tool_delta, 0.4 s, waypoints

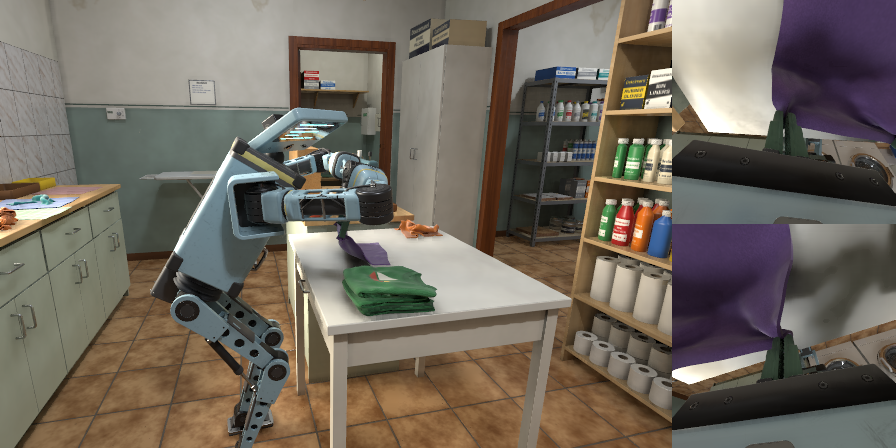R 25 362 1290, -28 96 -2, 6 0 -100, 4. L 19 360 1477, -27 96 -2, 5 -1 -100, 5. Base. Camera 1291, 0 25 97, 100 -1 0

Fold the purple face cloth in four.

R541501480499486500496 L539500481500485500501 B500500500
